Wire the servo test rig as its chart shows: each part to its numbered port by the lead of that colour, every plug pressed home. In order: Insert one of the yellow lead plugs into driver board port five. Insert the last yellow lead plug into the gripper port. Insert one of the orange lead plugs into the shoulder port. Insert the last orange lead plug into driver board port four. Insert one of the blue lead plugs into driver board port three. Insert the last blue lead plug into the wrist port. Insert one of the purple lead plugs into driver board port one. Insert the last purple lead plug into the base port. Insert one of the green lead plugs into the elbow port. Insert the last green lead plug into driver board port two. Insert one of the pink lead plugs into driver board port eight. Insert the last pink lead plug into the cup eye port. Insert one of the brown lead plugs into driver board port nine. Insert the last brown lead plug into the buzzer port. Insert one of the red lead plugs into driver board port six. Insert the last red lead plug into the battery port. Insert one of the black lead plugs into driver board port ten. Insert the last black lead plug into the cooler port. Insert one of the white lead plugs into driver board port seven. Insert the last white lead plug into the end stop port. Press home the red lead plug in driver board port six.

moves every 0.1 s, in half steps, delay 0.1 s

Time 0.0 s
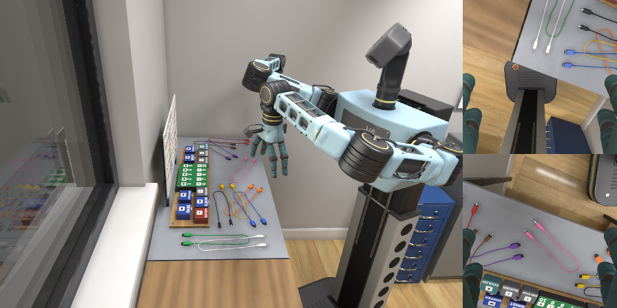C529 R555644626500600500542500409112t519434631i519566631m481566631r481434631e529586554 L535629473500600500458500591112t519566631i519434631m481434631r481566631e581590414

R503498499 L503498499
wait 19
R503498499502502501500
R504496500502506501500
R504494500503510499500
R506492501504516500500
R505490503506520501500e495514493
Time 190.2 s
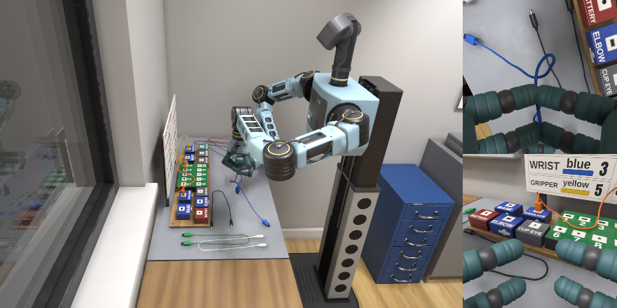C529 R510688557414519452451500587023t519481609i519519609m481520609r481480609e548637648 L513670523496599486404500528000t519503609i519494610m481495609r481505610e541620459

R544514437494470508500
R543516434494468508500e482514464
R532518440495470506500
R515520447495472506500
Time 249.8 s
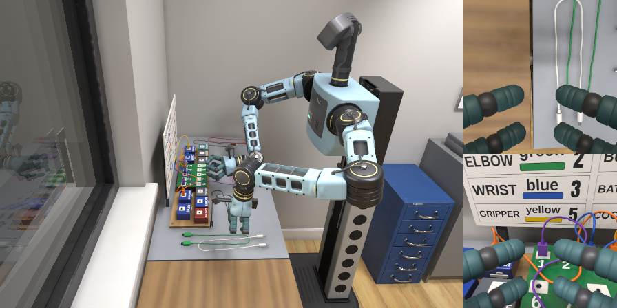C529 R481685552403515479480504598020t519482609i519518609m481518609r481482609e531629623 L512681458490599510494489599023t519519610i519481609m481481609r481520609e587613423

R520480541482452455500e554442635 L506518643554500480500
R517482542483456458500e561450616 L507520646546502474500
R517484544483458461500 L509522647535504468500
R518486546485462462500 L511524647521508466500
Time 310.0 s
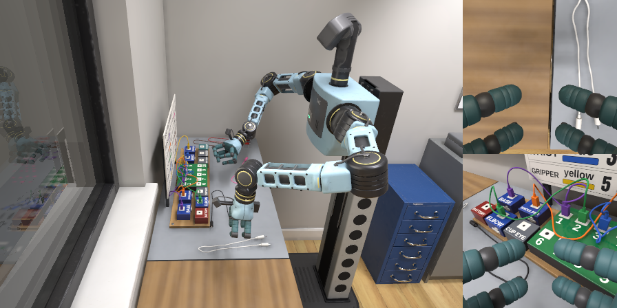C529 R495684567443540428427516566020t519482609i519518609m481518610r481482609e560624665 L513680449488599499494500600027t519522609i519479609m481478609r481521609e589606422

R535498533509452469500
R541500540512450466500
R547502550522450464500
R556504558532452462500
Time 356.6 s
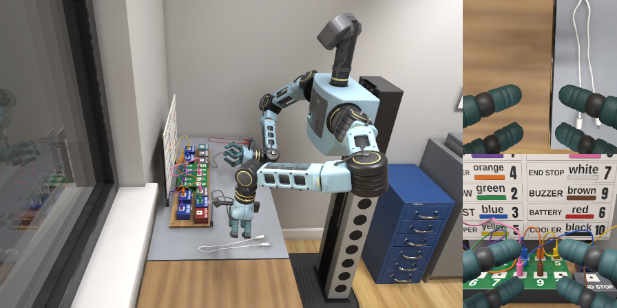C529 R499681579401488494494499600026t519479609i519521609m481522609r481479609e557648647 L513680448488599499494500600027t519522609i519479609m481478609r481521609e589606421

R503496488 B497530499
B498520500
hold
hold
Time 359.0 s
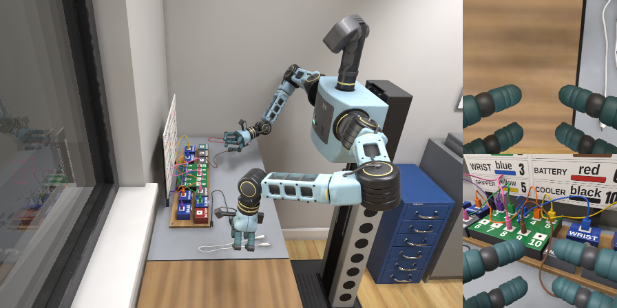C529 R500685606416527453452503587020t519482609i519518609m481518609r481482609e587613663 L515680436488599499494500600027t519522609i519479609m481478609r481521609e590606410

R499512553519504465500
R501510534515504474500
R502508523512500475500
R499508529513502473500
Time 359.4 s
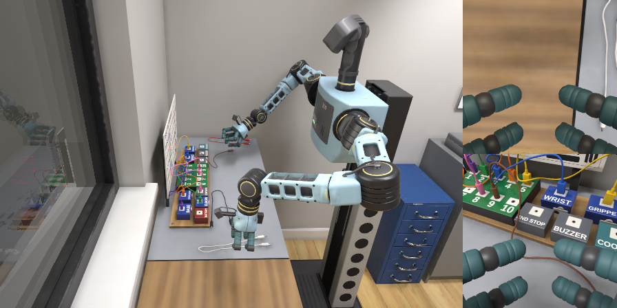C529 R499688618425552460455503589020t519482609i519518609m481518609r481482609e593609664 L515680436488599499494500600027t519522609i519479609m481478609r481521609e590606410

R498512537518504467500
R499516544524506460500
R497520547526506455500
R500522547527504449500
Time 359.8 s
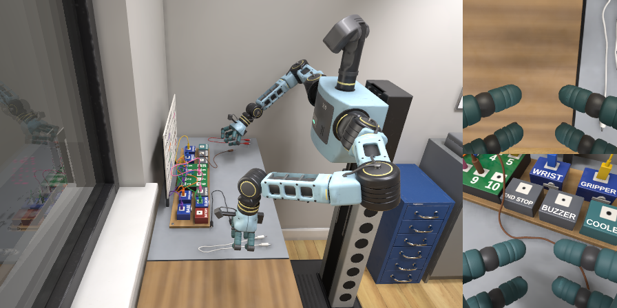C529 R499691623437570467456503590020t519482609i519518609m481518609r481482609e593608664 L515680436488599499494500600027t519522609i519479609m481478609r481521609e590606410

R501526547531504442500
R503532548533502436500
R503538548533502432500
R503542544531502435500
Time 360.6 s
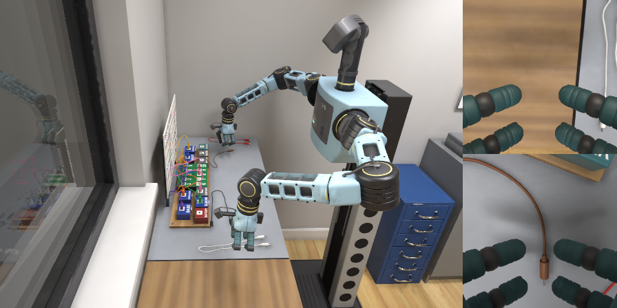C529 R501704640496600498461501592020t519482609i519518609m481518609r481482609e570616658 L514680436488599499494500600027t519522609i519479609m481478609r481521609e590606410

hold
hold
hold
hold
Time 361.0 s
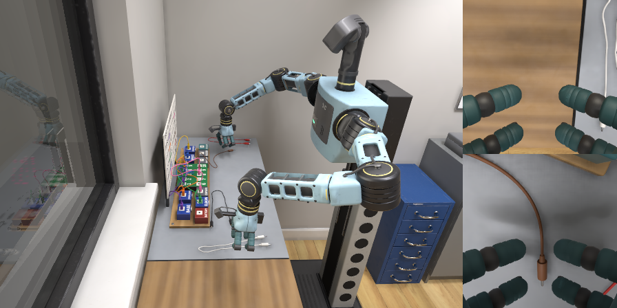C529 R501706640500600500461500592020t519482609i519518609m481518609r481482609e568617657 L515680436488599499494500600027t519522609i519479609m481478609r481521609e590606410

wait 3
R500522500
R497544501503500499500e476512486
R497552501
R497540501
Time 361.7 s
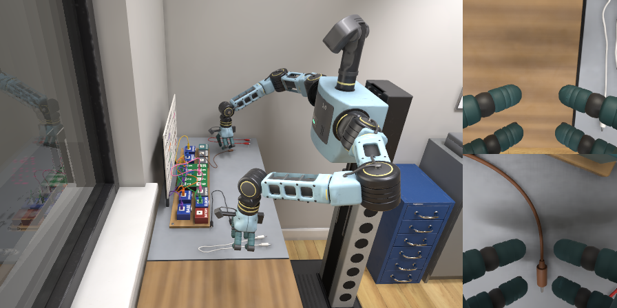C529 R501710640500600500461500592020t519482609i519518609m481518609r481482609e567618656 L515680436488599499494500600027t519522609i519479609m481478609r481521609e590606410

R502528501
R504520500
R503512499
hold
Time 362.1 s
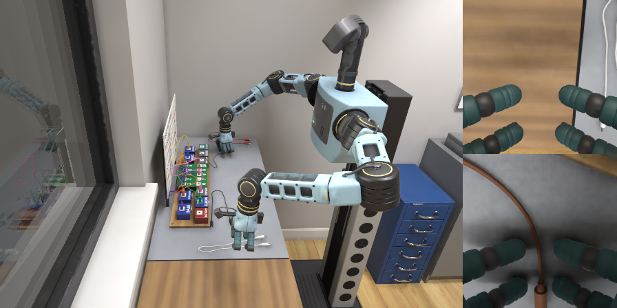C529 R500716641500600501461499592020t519482609i519518609m481518609r481482609e564620654 L515680436488599499494500600027t519522609i519479609m481478609r481521609e590606410

R502506501
Rt500499501i500500501m500501501
hold
Rt500504501i500496501m500496501r500504501
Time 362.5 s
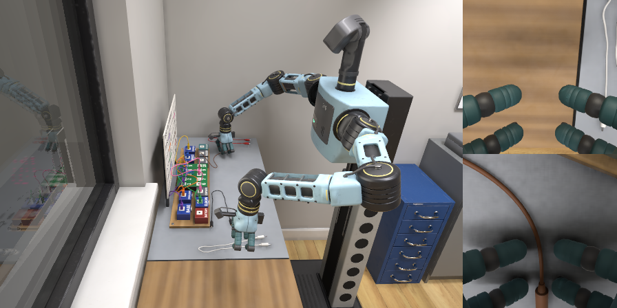C529 R500716641500600501461499592019t519483608i519518608m481517609r481482608e564620654 L515680436488599499494500600027t519522609i519479609m481478609r481521609e590606410

hold
Rt500504501i500496501m500495501r500504501
Rt500504500i500495500m500495500r500504500
Rt500504501m500495501r500504501
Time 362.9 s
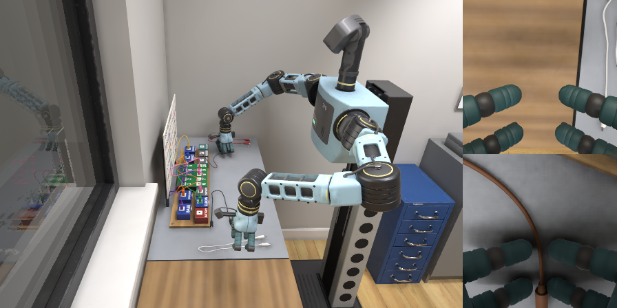C529 R500716641500600501461499592010t519487608i519514609m481513609r481487609e564620654 L515680436488599499494500600027t519522609i519479609m481478609r481521609e590606410

Rt500504501i500496501m500495501r500504501
R502504501t500504501i500496501m500496501r500504501
Rt500504501i500496501m500501501r500500501
R502506501t500505500i500495500
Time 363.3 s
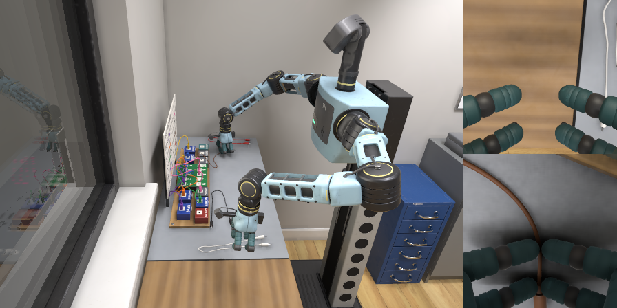C529 R500716641500600501461499592000t519493609i519509609m481508609r481490609e564620654 L515680436488599499494500600027t519522609i519479609m481478609r481521609e590606410

Rt500505500i500495500r500499500
Rt500505500m500501500
Rt500505500i500495500
R502506501t500503497i500495496m500495497r500505497
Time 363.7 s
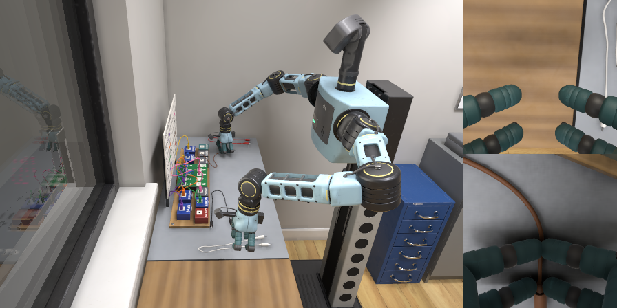C529 R500716640500600501461499592000t519496610i519508610m481510609r481490609e564620654 L515680436488599499494500600027t519522609i519479609m481478609r481521609e590606410

Rt500507493i500487490m500487491r500513491
Rt500512488i500481482m500482484r500518484
Rt500510491i500484487m500487489r500513489
Rt500509493i500486489m500490492r500510492
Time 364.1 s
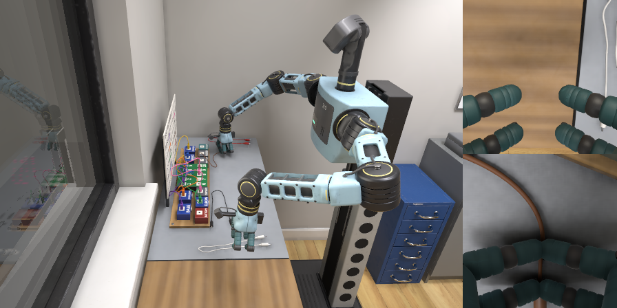C529 R500716641500600501461499592000t519496608i519507608m481506606r481494606e564620654 L515680436488599499494500600027t519522609i519479609m481478609r481521609e590606410

hold
Ri500485488m500489491r500511491
Rt500510492
Ri500484487m500488490r500512490
hold
R502500501t500511491i500484486m500487489r500513489
R500482500i500483486
R496460498496500505500t500511490i500483485m500486488r500514488
R488430492486500524500t500511491m500487489r500513489
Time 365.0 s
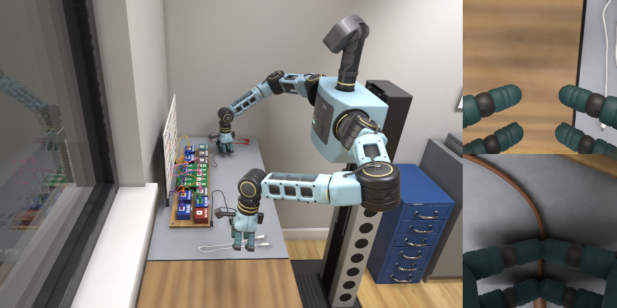C529 R500715641500600501461499592000t519496609i519507609m481506607r481494607e564620654 L515680436488599499494500600027t519522609i519479609m481478609r481521609e590606410

R481414489474500545500t500510492i500485487m500488490r500512490
R475410483465500559500t500511490i500483485m500487488r500513488
R469414481460500563500t500512489i500482483m500485486r500515486
R461416475459498562500i500481482m500485485
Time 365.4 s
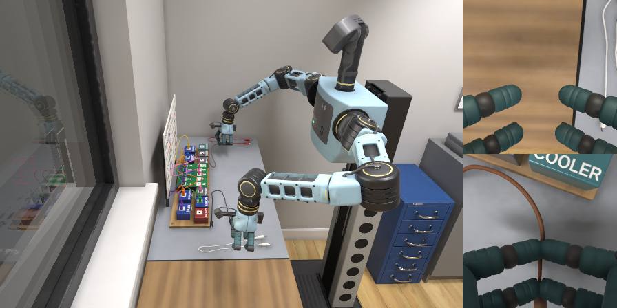C529 R496702638479597488461502592000t519496609i519507609m481506607r481494607e575615660 L515680436488599499494500600027t519522609i519479609m481478609r481521609e591606410

R453414468458496560500
R439410457462498555500
R431410446467500550500
R437426447475508552500
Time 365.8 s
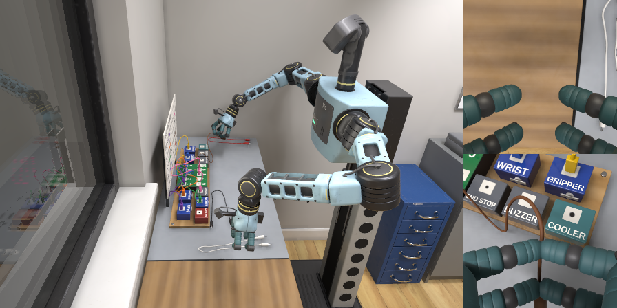C529 R487686632447578466457510590000t519496609i519507609m481506607r481494607e585611663 L515680436488599499494500600027t519522609i519479609m481478609r481521609e590606410

R452448457482518556500
R468468469488526556500
R479480479493528556500
R486488482493528555500
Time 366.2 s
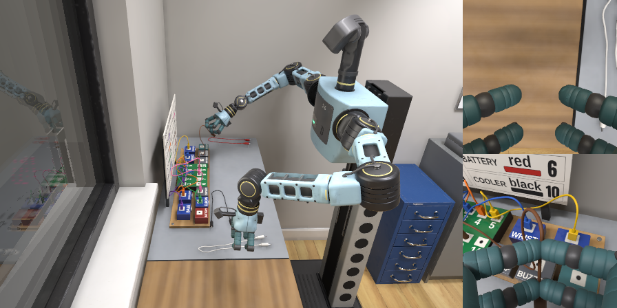C529 R477676624423552463462508592000t519496609i519507609m481506607r481494607e585611663 L515680436488599499494500600027t519522609i519479609m481478609r481521609e590606410

R488492483493528555500
R490500484493528555500r500516485
R488506483493528556500
R488522483493530556500e441578467
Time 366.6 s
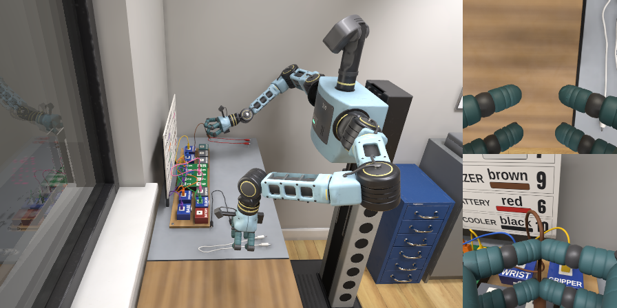C529 R474673622405523477476501597000t519496609i519507609m481506607r481494607e581615661 L515680436488599499494500600027t519522609i519479609m481478609r481521609e590606410

R487538480493528555500
R489556481494522539500
R489562486
R493548492
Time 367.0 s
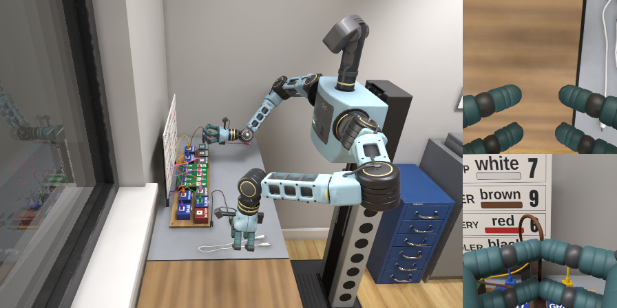C529 R470680619401490493493501600000t519496609i519506609m481506607r481494607e569632653 L514680436488599499494500600027t519522609i519479609m481478609r481521609e590606410

R497526496501502503500
hold
Rt500511491i500484486m500487488r500513488
Rt500508493i500488490m500491492r500509492
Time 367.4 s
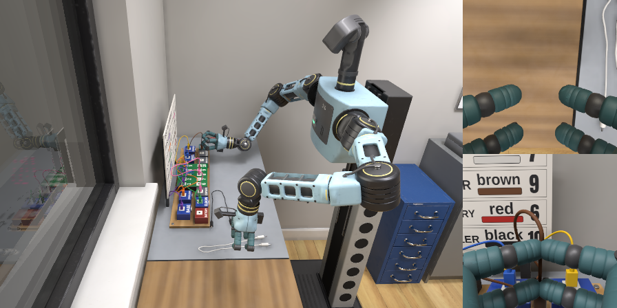C529 R470685618401488494494500600000t519496609i519506609m481506607r481494607e568635651 L515680436488599499494500600027t519522609i519479609m481478609r481521609e590606410

Rt500506495i500490493m500493495r500507495
R500504500
R497508501501500498500
R497512501
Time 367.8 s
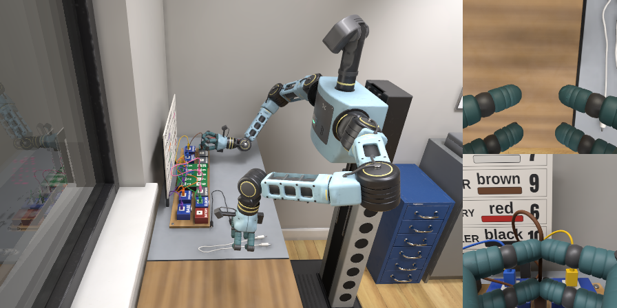C529 R469685618401488494494500600000t519496609i519507609m481506608r481494608e567635650 L515680436488599499494500600027t519522609i519479609m481478609r481521609e590606410

R499514502
R503514499
R504512500
hold
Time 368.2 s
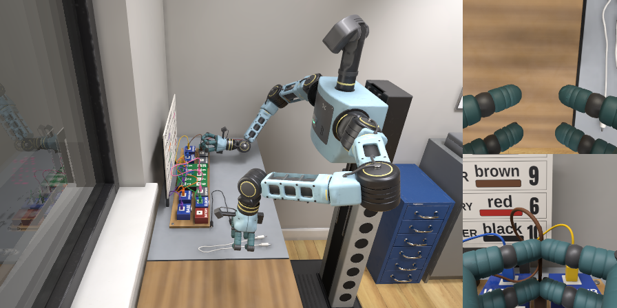C529 R469687618401489494494500600000t519496609i519507609m481506608r481493608e567637649 L515680436488599499494500600027t519522609i519479609m481478609r481521609e590606410

R504504502t500507495i500489492m500492494r500508494
Rt500508494i500487490m500490492r500510492
Rt500510492i500486488m500488490r500511490
Rt500511491i500484486m500487488r500513488
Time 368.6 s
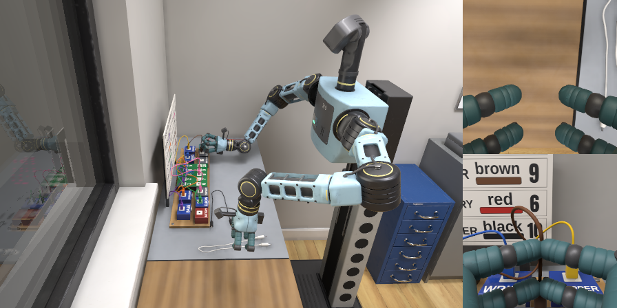C529 R469688618401489494494500600000t519496609i519507609m481506608r481493608e567637649 L515680436488599499494500600027t519522609i519479609m481478609r481521609e590606410

Rt500512489i500482483m500484485r500515485
R504504500t500513488i500481481m500484484r500516484
R506508501i500481482
R506512501
R505514503
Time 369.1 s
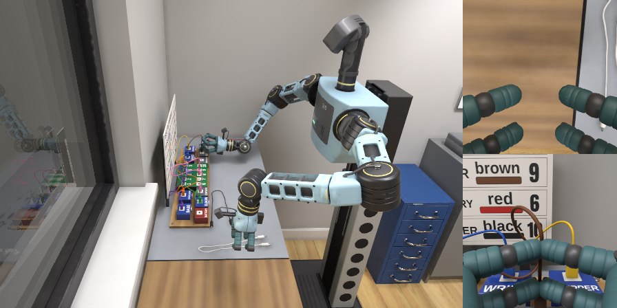C529 R469688618401488494494500600000t519496609i519506609m481506608r481494608e567637649 L515680436488599499494500600027t519522609i519479609m481478609r481521609e590606410

R504514502
R504518500
R503520499
R504522502501500498500
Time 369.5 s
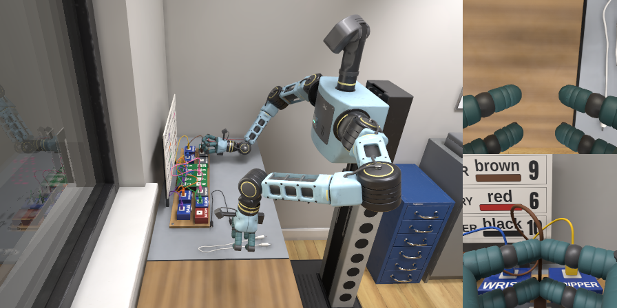C529 R470689618401488494494500600000t519496609i519506609m481506608r481494608e566638648 L515680436488599499494500600027t519522609i519479609m481478609r481521609e590606410

R504524502
R504526502
R502520501
hold
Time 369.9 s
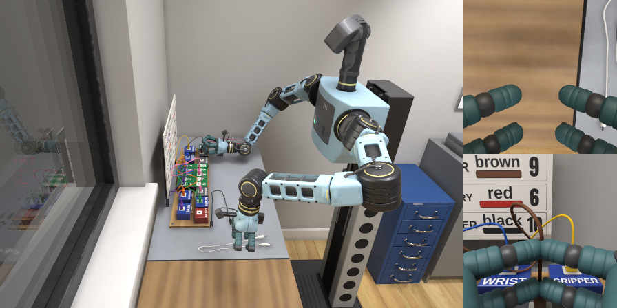C529 R470691618401488494494499600000t519496609i519506609m481506608r481493608e566639647 L515680436488599499494500600027t519522609i519479609m481478609r481521609e590606410

hold
hold
R502514501t500511490i500483484m500485486r500515486
R502510501t500501495i500493492m500495493r500505493
R502506501t500489499i500508498m500509499r500492499
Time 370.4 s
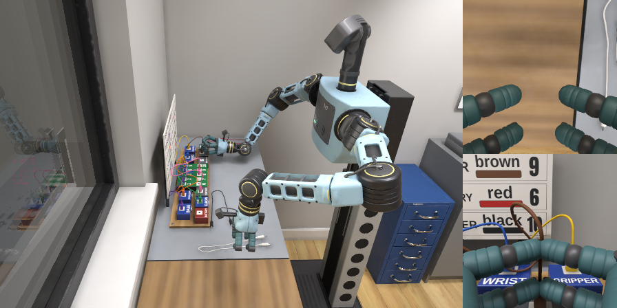C529 R470691618401488494494499600000t519496609i519506609m481506608r481493608e566639647 L515680436488599499494500600027t519522609i519479609m481478609r481521609e590606410

R504502502t500488500i500515500m500515501r500486501
R516496503t500487502m500516502r500484503
R531490504t500491501i500510502
R555488502t500495501m500504501r500495501
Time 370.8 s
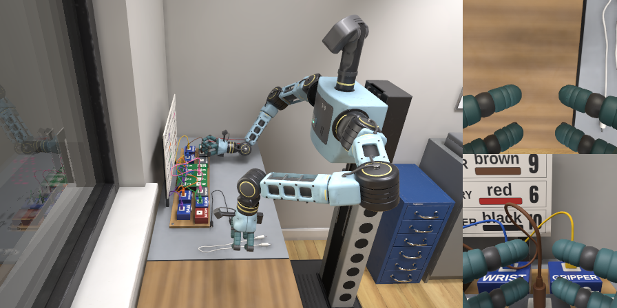C529 R472691619401489494494500600022t519481609i519520609m481521609r481479609e568638649 L514680436488599499494500600027t519522609i519479609m481478609r481521609e590606410

R572486504r500499500
R587486504r500501500
R593482510500500500500
R594474526497498483500
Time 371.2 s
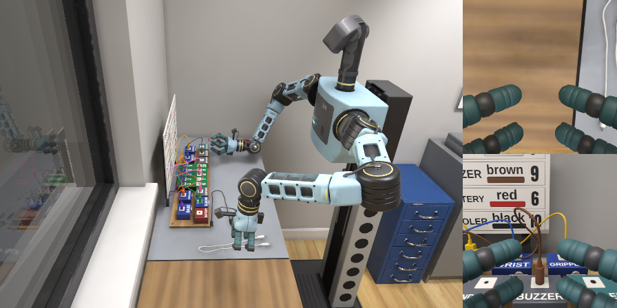C529 R484689619401489494494500600026t519479609i519521609m481522609r481478609e572635653 L515680436488599499494500600027t519522609i519479609m481478609r481521609e590606410

R587466545496498462500
R570472556495496446500
R556482558495492437500
R543494554494490435500
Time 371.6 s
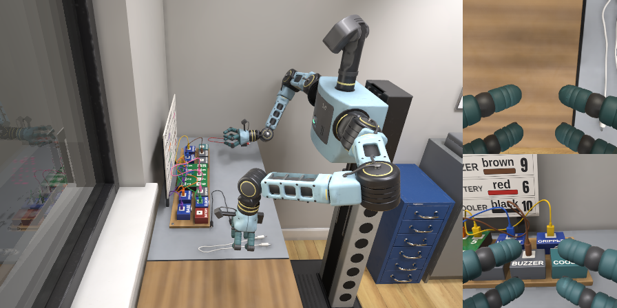C529 R498685627401513493493503600026t519479609i519521609m481521609r481479609e585619662 L515680436488599499494500600027t519522609i519479609m481478609r481521609e590606410

R537500551494490435500
R534504550495490437500
R535508552495488437500
R539512561493490437500
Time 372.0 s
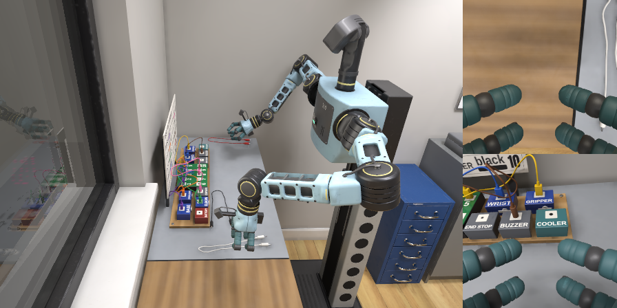C529 R505686636414550487490510599026t519479609i519521609m481521609r481479609e597602664 L515680436488599499494500600027t519522609i519479609m481478609r481521609e590606410

R545514573492492434500
R548522584494496430500
R548528590499500428500
R545538586507506426500
